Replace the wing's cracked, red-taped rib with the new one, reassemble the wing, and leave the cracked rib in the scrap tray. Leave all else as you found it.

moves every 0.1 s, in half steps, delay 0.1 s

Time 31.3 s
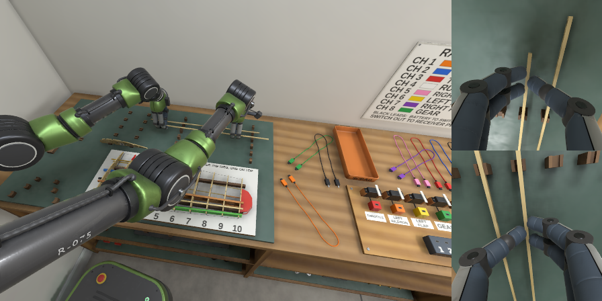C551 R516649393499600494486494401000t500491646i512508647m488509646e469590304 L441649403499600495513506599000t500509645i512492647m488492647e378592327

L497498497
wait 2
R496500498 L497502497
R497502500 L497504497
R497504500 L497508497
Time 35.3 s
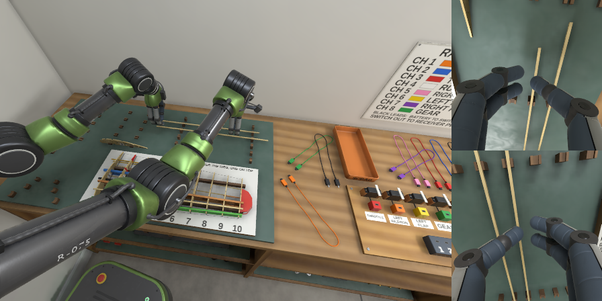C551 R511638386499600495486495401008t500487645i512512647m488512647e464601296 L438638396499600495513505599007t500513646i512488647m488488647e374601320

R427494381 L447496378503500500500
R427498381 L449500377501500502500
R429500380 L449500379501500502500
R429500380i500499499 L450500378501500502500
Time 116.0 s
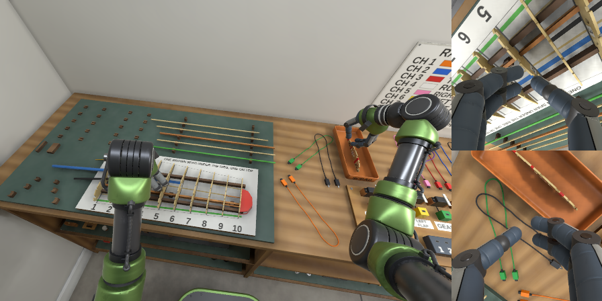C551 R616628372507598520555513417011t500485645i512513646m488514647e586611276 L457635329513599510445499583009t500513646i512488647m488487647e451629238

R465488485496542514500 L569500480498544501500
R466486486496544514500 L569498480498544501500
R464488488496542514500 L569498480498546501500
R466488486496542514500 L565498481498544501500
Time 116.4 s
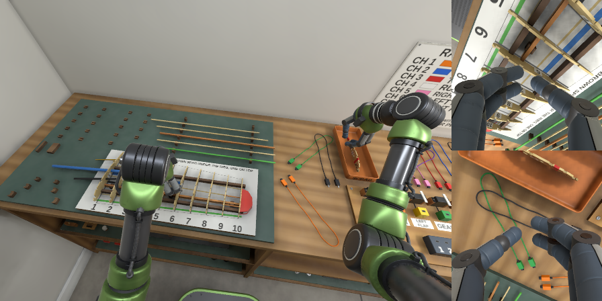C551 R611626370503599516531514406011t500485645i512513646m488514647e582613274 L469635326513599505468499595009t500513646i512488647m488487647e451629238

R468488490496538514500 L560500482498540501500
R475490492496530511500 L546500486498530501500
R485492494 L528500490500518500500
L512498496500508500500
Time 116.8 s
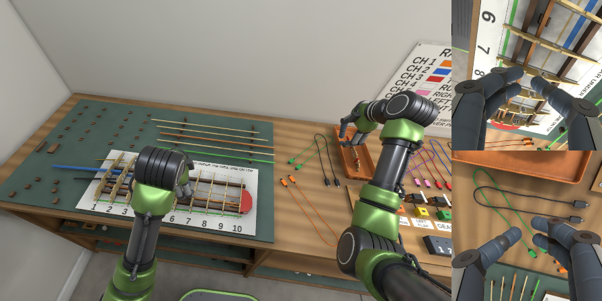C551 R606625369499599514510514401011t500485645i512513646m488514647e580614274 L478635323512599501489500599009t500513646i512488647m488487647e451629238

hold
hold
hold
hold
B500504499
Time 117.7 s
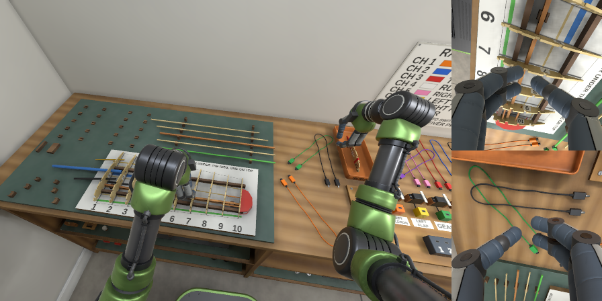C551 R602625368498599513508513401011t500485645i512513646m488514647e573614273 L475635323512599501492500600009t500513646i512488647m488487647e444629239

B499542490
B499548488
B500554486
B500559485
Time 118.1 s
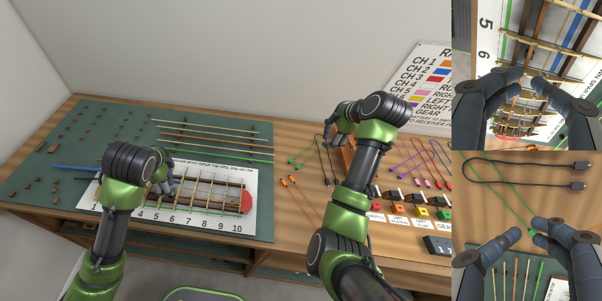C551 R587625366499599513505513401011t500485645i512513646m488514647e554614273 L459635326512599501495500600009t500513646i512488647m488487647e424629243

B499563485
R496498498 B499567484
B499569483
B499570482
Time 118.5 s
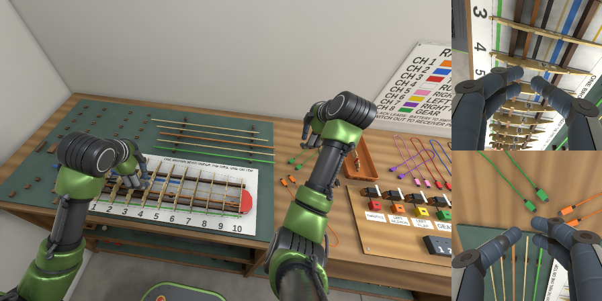C551 R566625365500599513500513401011t500485645i512513646m488514647e529614273 L436635331512599500500500600009t500513646i512488647m488487647e397629250

B499570483
B499570483
B499569483
B499567483
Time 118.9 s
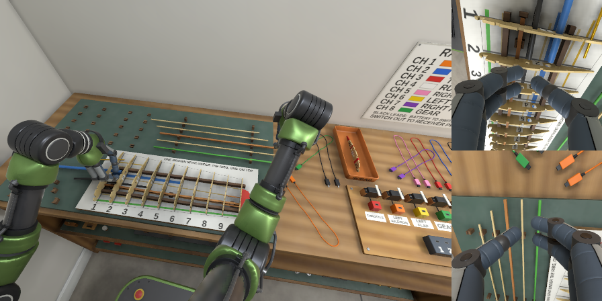C551 R544625364500599513495513401011t500485645i512513646m488514647e501614274 L412635337512599499505500600009t500513646i512488647m488487647e369629258

B499563484
B499559486
B499554487
B499548488
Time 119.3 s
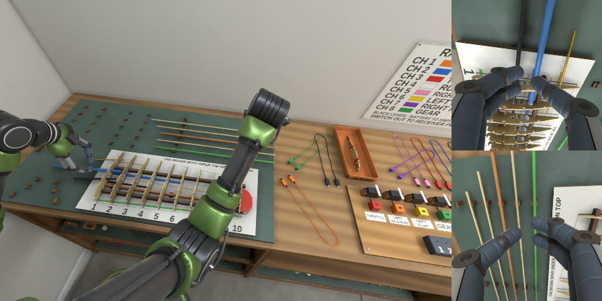C551 R523624365501599513490513401011t500485645i512513646m488514647e478614277 L391635344512599499510500600009t500513646i512488647m488487647e345629267

B499541490
B500535492
B500528493
B500520495
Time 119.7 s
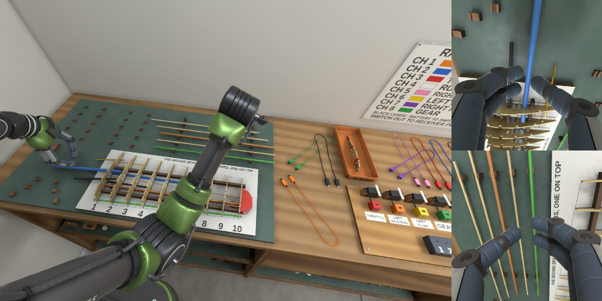C551 R511624366502599513487513402011t500485645i512513646m488514647e464614279 L377635349512599498513500599009t500513646i512488647m488487647e331629273

B499511497
hold
hold
hold
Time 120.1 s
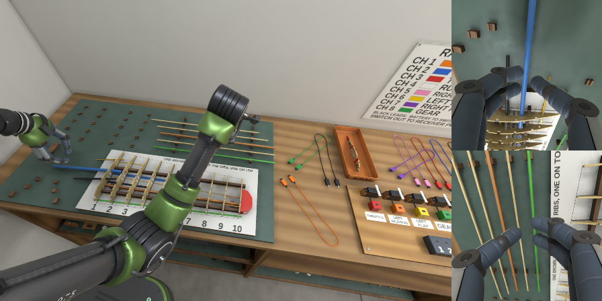C551 R508624366502599513486513402011t500485645i512513646m488514647e462614279 L374635350512599498514500599009t500513646i512488647m488487647e328629274

hold
hold
hold
hold
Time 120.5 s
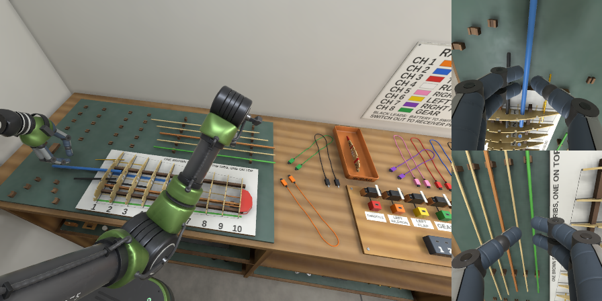C551 R508625365501599513486513402011t500485645i512513646m488514647e462614279 L375635350512599498514500599009t500513646i512488647m488487647e328629273

hold
hold
L497504500t500502500i500498500m500499500
L494510499
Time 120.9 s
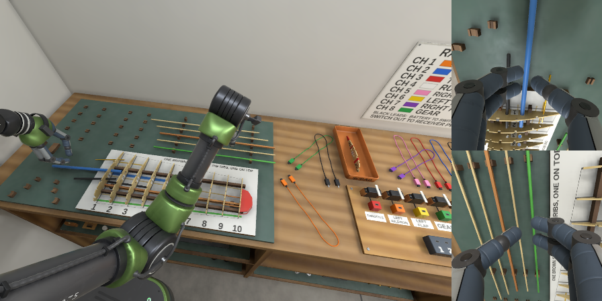C551 R508625365502599513486513402011t500485645i512513646m488514647e462614279 L375635350512599498514500599009t500513646i512488647m488487647e328629273

L492518499i500498500
L490524500
L490532500
L493540501
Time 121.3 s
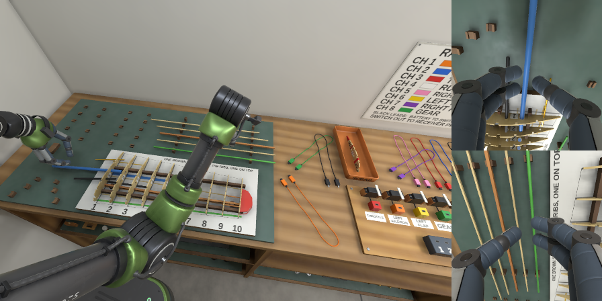C551 R508625365502599513486513402011t500485645i512513646m488514647e462614279 L374638350512599498514500599012t500515646i512486647m488486647e327629271

L496542498
L499540498
L499532498
L499526498
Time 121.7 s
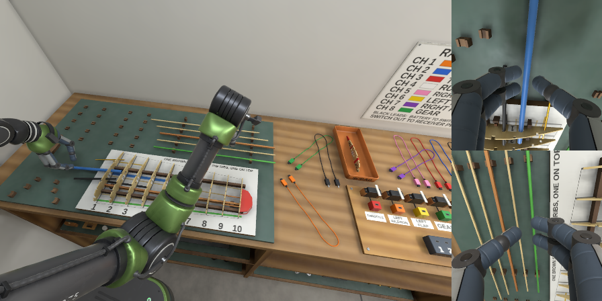C551 R508625365502599513486513402011t500485645i512513646m488514647e462614279 L373645350512599498514500599012t500515646i512486647m488486647e325629267

L499516498
hold
hold
hold
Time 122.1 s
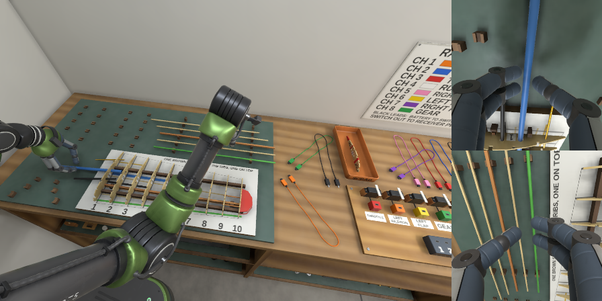C551 R508625365502599513486513402011t500485645i512513646m488514647e462614279 L373648350512599498514500599012t500515646i512486647m488486647e324629266

L499506498
L497514500
L497518500
L497516500
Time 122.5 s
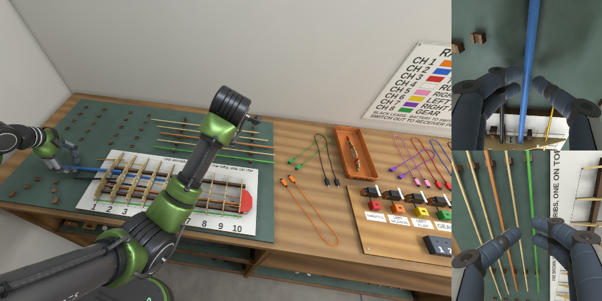C551 R508625365502599513486513402011t500485645i512513646m488514647e462614279 L373649350512599498514500599012t500515646i512486647m488486647e324629266

L499512498
L499510498
hold
hold
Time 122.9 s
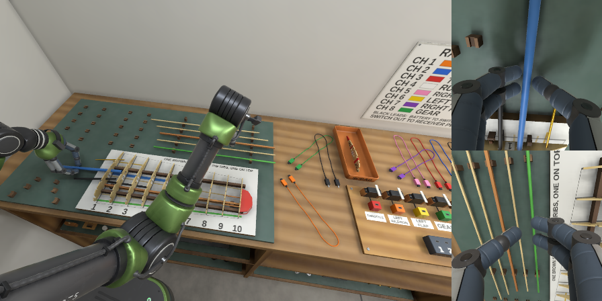C551 R508625365502599513486513402011t500485645i512513646m488514647e462614279 L373652350512599498513500599012t500515646i512486647m488486647e323629265

L499500498
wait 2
Lt500494500i500505500m500506500
hold
Lt500494500i500505500m500507500
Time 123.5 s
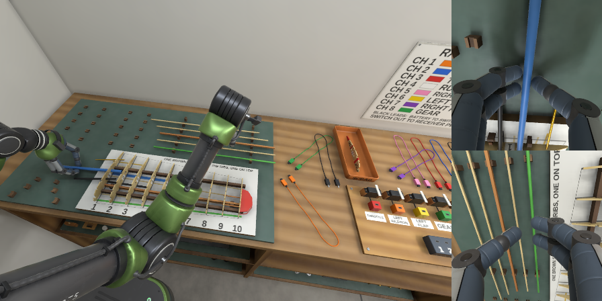C551 R508625365502599513486513402011t500485645i512513646m488514647e462614279 L373652350512599498513500599007t500512646i512488647m488488648e323629265

Lt500498499i500501500m500503499
Lt500494497i500503498m500505497
Li500504498
hold
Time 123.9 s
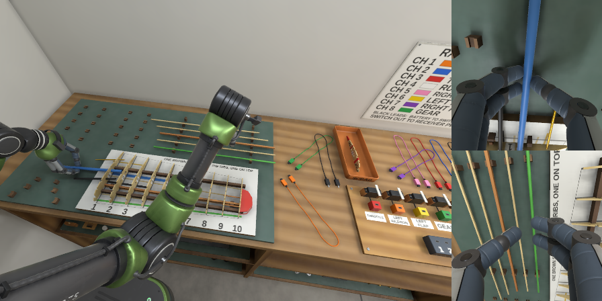C551 R508625365502599513486513402011t500485645i512513646m488514647e462614279 L373652350512599498514500599006t500511646i512488647m488489647e323629265

Lt500495498
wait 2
L500490500502500506500
L502482499502500512500
L504476499502502519500
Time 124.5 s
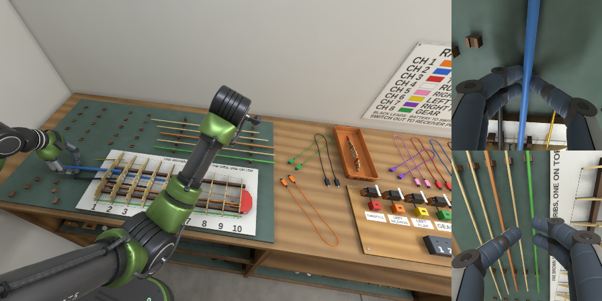C551 R508625365502599513486513402011t500485645i512513646m488514647e462614279 L373650350509600499514500599006t500511646i512488647m488489647e324629266

L503476497502502519500
L502482499501502514500
hold
hold
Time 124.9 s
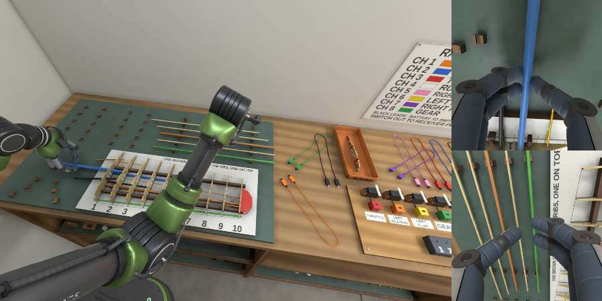C551 R508625365502599513486513402011t500485645i512513646m488514647e462614279 L374647350501600500515500599006t500511646i512488647m488489647e326629269

hold
L499500498
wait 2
L502498499
L504498499
L507498499
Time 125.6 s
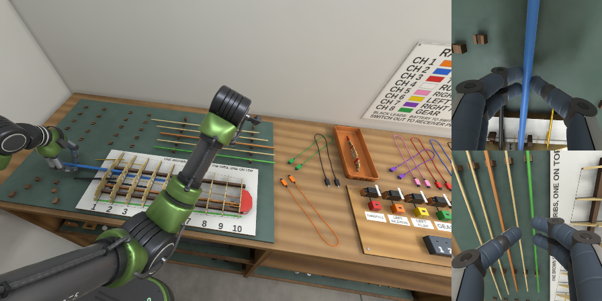C551 R508625365502599513486513402011t500485645i512513646m488514647e462614279 L374647350500600500515500599006t500511646i512488647m488489647e326629270

L509500498
L510500497
L510500497
hold
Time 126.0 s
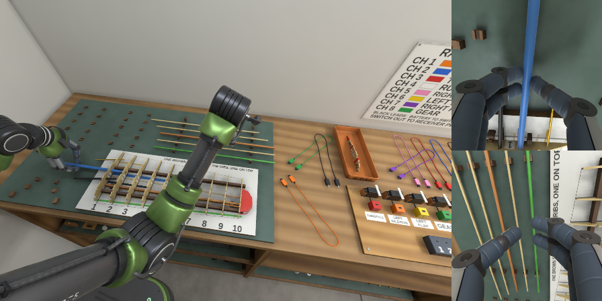C551 R508625365502599513486513402011t500485645i512513646m488514647e462614279 L375648350500600500515500599006t500511646i512488647m488489647e326629271

hold
hold
hold
L507498497
L519498495
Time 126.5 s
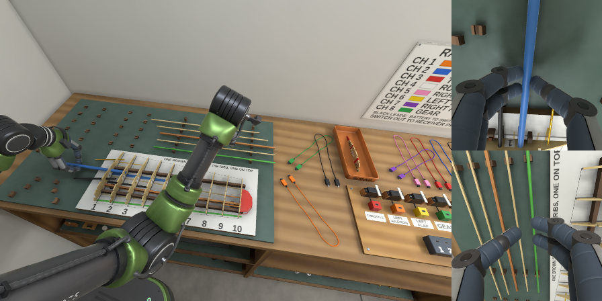C551 R508625365502599513486513402011t500485645i512513646m488514647e462614279 L376648350500600500515500599006t500511646i512488647m488489647e326629271

L533498494
L543500493
L552498491
L556498490
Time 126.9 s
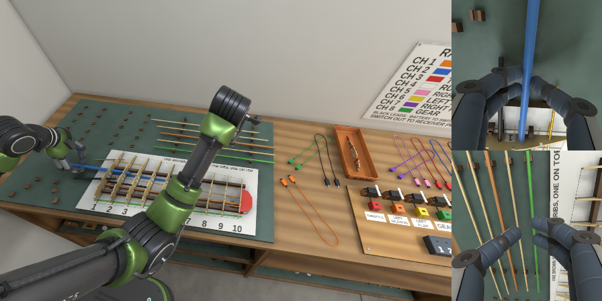C551 R508625365502599513486513402011t500485645i512513646m488514647e462614279 L382648349500600500515500599006t500511646i512488647m488489647e329629274

L558498489
L559498491500500497500
L554498490
L548498492
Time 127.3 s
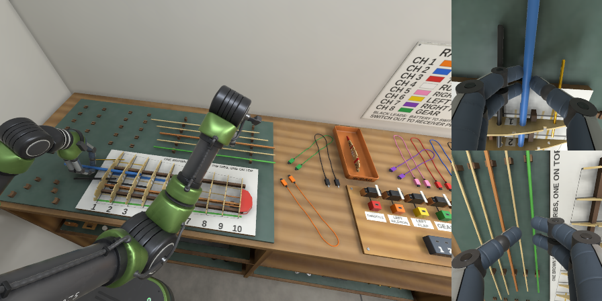C551 R508625365502599513486513402011t500485645i512513646m488514647e462614279 L392647348500600500515500599006t500511646i512488647m488489647e333629277

L538500493
L529500494
L522498495
L515498496
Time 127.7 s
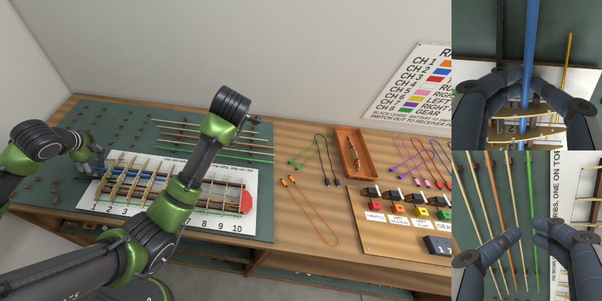C551 R508625365502599513486513402011t500485645i512513646m488514647e462614279 L398647347501600500515500599006t500511646i512488647m488489647e336629279

L513498497
L510498497
L509498498
hold
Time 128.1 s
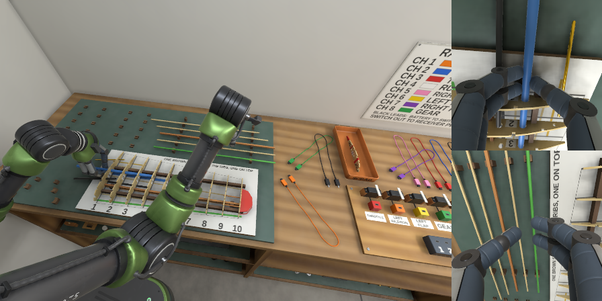C551 R508625365502599513486513402011t500485645i512513646m488514647e462614279 L401647347501600500515500599006t500511646i512488647m488489647e337629280

hold
hold
hold
hold
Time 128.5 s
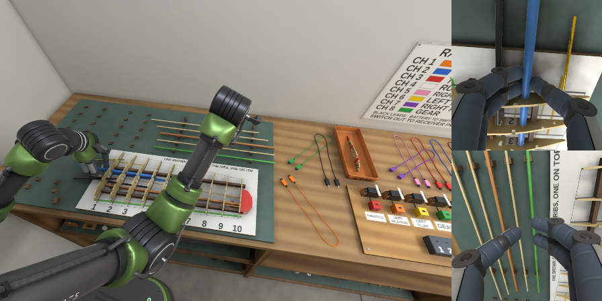C551 R508625365501599513486513402011t500485645i512513646m488514647e462614279 L401647347501600500515500599006t500511646i512488647m488489647e337629280

Lt500498499i500502499m500502499
Lt500501500i500501500m500501500
Lt500501500i500498500m500498500
Lt500502500i500497500m500497500
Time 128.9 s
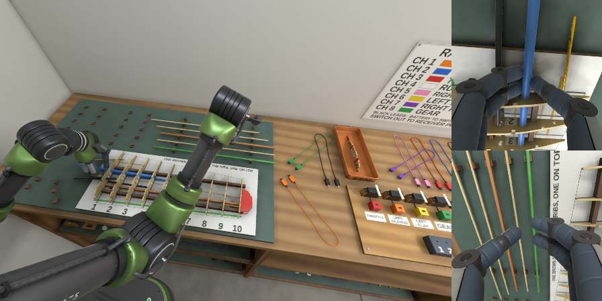C551 R508625365501599513486513402011t500485645i512513646m488514647e462614279 L401647347501600500515500599007t500513646i512488647m488488647e337629280

Lt500503500i500496500m500496500
hold
Li500499500m500499500
hold
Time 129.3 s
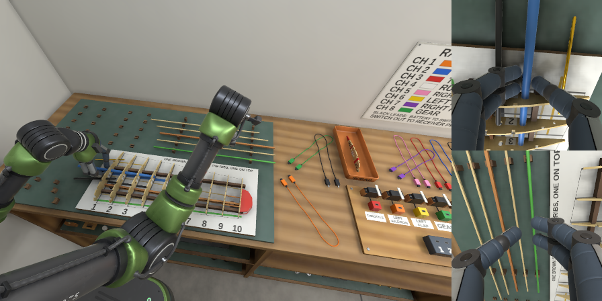C551 R508625365502599513486513402011t500485645i512513646m488514647e462614279 L401647347501600500515500599014t500516646i512484647m488485647e337629280

L492500499i500501500
L480500501500498500500
L464500503
L448498503
L433498506
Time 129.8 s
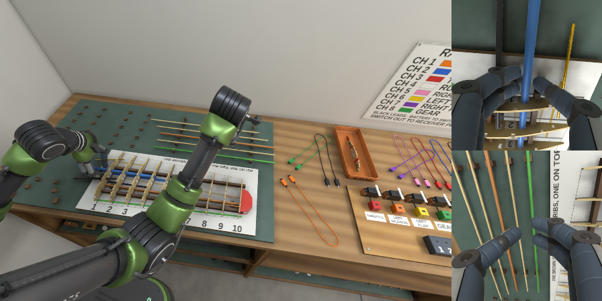C551 R508625365501599513486513402011t500485645i512513646m488514647e462614279 L398647347501600500514500599014t500516646i512485647m488485647e335629279

L414498508501500502500
L405498510501498502500
L402498510
L408498510
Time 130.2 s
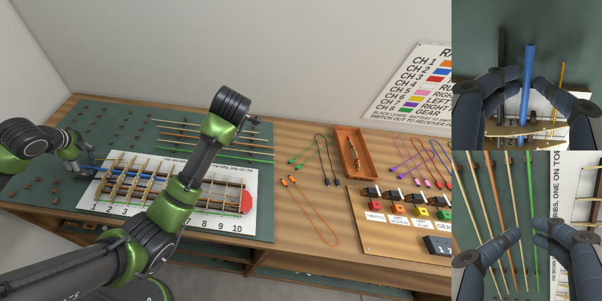C551 R508625365501599513486513402011t500485645i512513646m488514647e462614279 L384647349501600500513500599014t500516646i512485647m488485647e328629273

L421500510
L444500514
L471500521
L494500521
